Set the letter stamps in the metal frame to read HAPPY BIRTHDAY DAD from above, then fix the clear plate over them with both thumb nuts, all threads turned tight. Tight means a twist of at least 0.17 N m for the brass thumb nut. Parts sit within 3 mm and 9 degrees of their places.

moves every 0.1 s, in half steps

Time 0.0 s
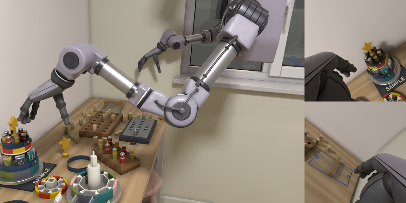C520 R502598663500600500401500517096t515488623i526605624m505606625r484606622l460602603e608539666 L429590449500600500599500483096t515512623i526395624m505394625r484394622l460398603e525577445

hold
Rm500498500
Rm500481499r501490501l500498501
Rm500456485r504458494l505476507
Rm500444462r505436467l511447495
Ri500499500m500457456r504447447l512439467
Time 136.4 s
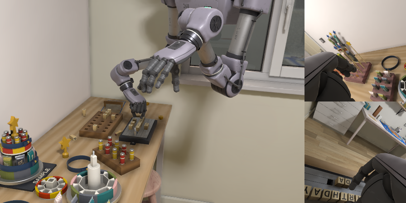C520 R489634575501600496582497443011t514528624i522563626m505544564r488542557l472539552e534564625 L511558440486599490580517557096t515512623i526395624m505394625r484394622l460398603e573569504

R438482538498532499500m500498507r500499505l500499504
R415494551496540499500m500499507r500499505l500499505
R401498557496544499500m500500505r500499505l500499504
R396500560498546499500m500501504r500499504l500499504
R393500561498548501500r500499503
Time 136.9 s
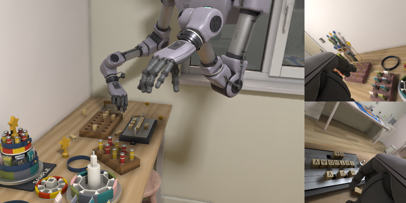C520 R465632589500600495555495416011t515529624i522564626m505543573r489541565l473538559e513552647 L510558440486599490580517557096t515512623i526395624m505394625r484394622l460398603e573569503

R393500563497548503500
R393502563497548503500
R393502561497548503500
R396500560498546501500
R395502562499546502500
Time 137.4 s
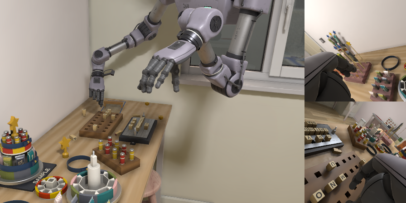C520 R436632606496600493513493401011t515529624i522564626m505544574r489540566l473537559e496541655 L510558440486599490580517557096t515512623i526395624m505394625r484394622l460398603e573569504

R396506560499546504500
R401514557499546504500
R421526545499538504500
R444538533499530502500
R469534518501520502500
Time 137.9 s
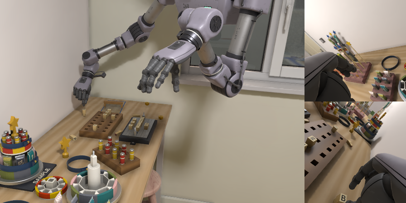C520 R414638619492599493478492403011t515529624i522564626m505544574r489540566l473537559e486543647 L510558440486599490580517557096t515512623i526395624m505394625r484394622l460398603e573569504

R490522505501510502500
R499510502
R500504500
hold
hold
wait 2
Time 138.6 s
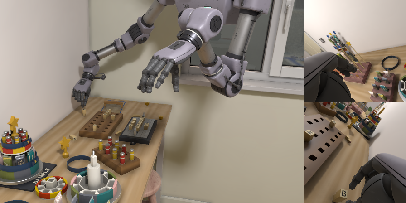C520 R414640619491599494475492403011t515529624i522564626m505544574r489540566l473537559e485545644 L510558440486599490580517557096t515512623i526395624m505394625r484394622l460398603e573569504

R504508493t500498500i500502500
R506516487501498498500
R505522489
R502520494
R502516499
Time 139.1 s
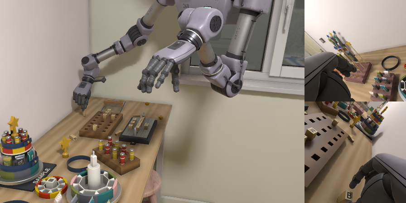C520 R415644617492600494476493403013t515527624i522566626m505544574r489540566l473537559e484547640 L510558440486599490580517557096t515512623i526395624m505394625r484394622l460398603e573569504

R500510500
hold
hold
hold
R500502500t500503500i500496500
R500504500t500505500i500495500
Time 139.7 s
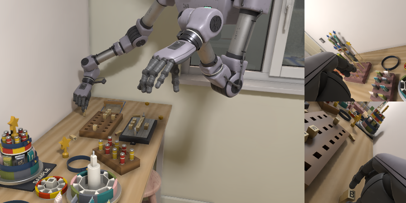C520 R415646617492600494476493403012t515528624i522564626m505544574r489540566l473537559e484548639 L510558440486599490580517557096t515512623i526395624m505394625r484394622l460398603e573569504

Ri500495500
Rt500504500i500494500
Rt500503500i500494500
R500498500t500499500i500498499
R500484500t501505499i500495498l500500499
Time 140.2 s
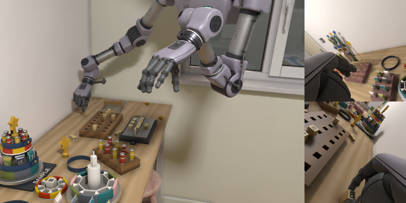C520 R415645617492600494476493403007t515530625i522559626m505544574r489540566l473537559e484548639 L510558440486599490580517557096t515512623i526395624m505394625r484394622l460398603e573569504

R499466502t501511497i499490496m500500497r500500497l500500498
R499438504t502515495i499487495l500500497
R500416500m500500497r500500497
R501428498t502514496i499486495m500500497r500500497l500500498
R501458496m500500497l500500498
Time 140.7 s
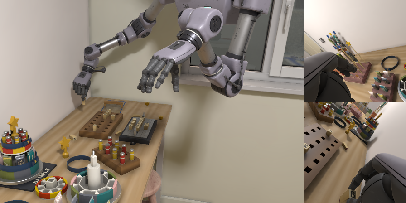C520 R415629617492600495476493403004t514533624i521558625m505544570r489540562l473538556e488538654 L510558440486599490580517557096t515512623i526395624m505394625r484394622l460398603e573569503

R501482496m500500497r500500497l500500498
Rm500500497r500501497l500500498
hold
R500500500t504514496m500500497r500501497l500501498
B500501499
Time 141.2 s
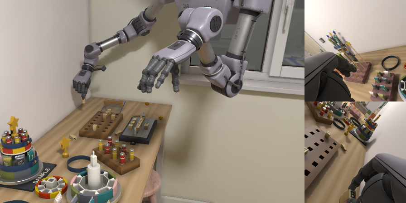C520 R415627617492600494476493403004t514533624i521558626m505544565r488541557l473538553e488536655 L510558440486599490580517557096t515512623i526395624m505394625r484394622l460398603e573569504

Rm500500497r500501498l500501498 B502507496
B507518489
B512530481
Rm500501499r500501500l500501499 B515540474
B519550468
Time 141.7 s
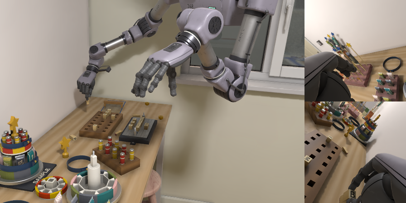C520 R423627612492600495470493405004t514533624i521558626m505544563r488543556l472539551e496536647 L507558429486599491584517552096t515512623i526395624m505394625r484394622l460398603e573569491

B521556464
B523558462
B523558462
B521553465
B519548468
